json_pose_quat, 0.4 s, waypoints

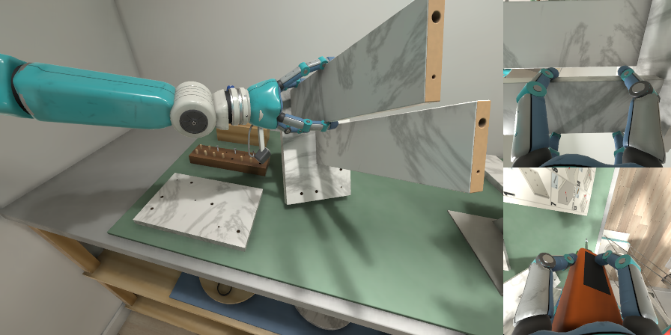R 363 -303 310, 1 1 -100, -82 58 0, 37, tips 0 -26 122, 24 0 122, 0 24 122, -26 0 122. L 522 -6 263, 45 -89 -2, 23 13 -97, 118, tips 0 64 125, 60 0 125, 0 -68 123, -65 0 124. Base. Head 14 39. Camera 161 21 385, 76 19 -62, 25 -97 0
{"right": {"position": [0.363, -0.303, 0.310], "rotation": [0.004, -0.459, 0.888, 0.001], "gripper": 0.037, "thumb": [0.000, -0.026, 0.122], "index": [0.024, 0.000, 0.122], "middle": [0.000, 0.024, 0.122], "ring": [-0.026, 0.000, 0.122]}, "left": {"position": [0.522, -0.006, 0.263], "rotation": [0.249, -0.072, 0.710, -0.655], "gripper": 0.118, "thumb": [0.000, 0.064, 0.125], "index": [0.060, 0.000, 0.125], "middle": [0.000, -0.068, 0.123], "ring": [-0.065, 0.000, 0.124]}, "base": [0.000, 0.000, 0.000], "head": [0.248, 0.672]}

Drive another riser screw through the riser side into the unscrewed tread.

{"right": {"position": [0.361, -0.303, 0.312], "gripper": 0.022, "thumb": [0.000, 0.012, 0.094], "index": [-0.022, 0.002, 0.079], "middle": [0.001, -0.022, 0.078], "ring": [0.022, 0.002, 0.078]}, "left": {"position": [0.490, -0.023, 0.269], "rotation": [0.413, 0.109, 0.699, -0.573], "gripper": 0.103, "thumb": [0.000, 0.014, 0.120], "index": [-0.009, 0.000, 0.102], "middle": [-0.004, 0.001, 0.112], "ring": [0.009, 0.000, 0.105]}}
